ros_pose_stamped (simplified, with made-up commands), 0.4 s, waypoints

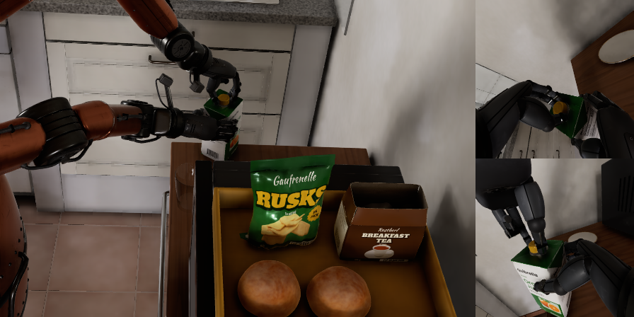R 573 361 1009, 47 78 -42, 85 -52 -2, 59, tips 14 4 105, 18 76 105, 4 76 105, -11 75 102. L 579 369 1060, 8 5 -100, -90 -42 -10, 18, tips 13 -23 104, 22 -52 105, 6 -54 105, -8 -34 50. Camera 463 -847 2019, 10 73 -68, 99 -5 9
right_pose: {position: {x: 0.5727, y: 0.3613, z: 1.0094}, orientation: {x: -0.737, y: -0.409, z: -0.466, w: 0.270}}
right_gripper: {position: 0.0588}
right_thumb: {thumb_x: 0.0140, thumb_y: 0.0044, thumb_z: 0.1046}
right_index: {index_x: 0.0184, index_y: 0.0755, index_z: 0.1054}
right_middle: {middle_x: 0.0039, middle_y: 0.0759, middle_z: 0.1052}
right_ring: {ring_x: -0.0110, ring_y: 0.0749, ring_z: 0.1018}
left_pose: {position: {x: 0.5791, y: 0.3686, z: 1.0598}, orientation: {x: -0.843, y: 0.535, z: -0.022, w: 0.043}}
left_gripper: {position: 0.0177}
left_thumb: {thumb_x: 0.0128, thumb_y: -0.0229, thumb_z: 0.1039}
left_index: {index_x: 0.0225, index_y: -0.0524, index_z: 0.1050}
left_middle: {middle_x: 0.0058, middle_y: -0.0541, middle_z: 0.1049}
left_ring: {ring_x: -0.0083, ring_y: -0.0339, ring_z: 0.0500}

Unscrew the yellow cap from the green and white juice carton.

right_pose: {position: {x: 0.5730, y: 0.3614, z: 1.0089}, orientation: {x: -0.738, y: -0.409, z: -0.464, w: 0.270}}
right_gripper: {position: 0.0438}
right_thumb: {thumb_x: 0.0146, thumb_y: 0.0496, thumb_z: 0.0915}
right_index: {index_x: 0.0172, index_y: 0.0485, index_z: 0.1024}
right_middle: {middle_x: 0.0031, middle_y: 0.0621, middle_z: 0.1030}
right_ring: {ring_x: -0.0104, ring_y: 0.0685, ring_z: 0.1018}
left_pose: {position: {x: 0.5790, y: 0.3687, z: 1.0563}, orientation: {x: -0.843, y: 0.536, z: -0.021, w: 0.044}}
left_gripper: {position: 0.0031}
left_thumb: {thumb_x: 0.0177, thumb_y: -0.0614, thumb_z: 0.0832}
left_index: {index_x: 0.0169, index_y: -0.0329, index_z: 0.0962}
left_middle: {middle_x: 0.0042, middle_y: -0.0349, middle_z: 0.0949}
left_ring: {ring_x: -0.0083, ring_y: -0.0349, ring_z: 0.0473}
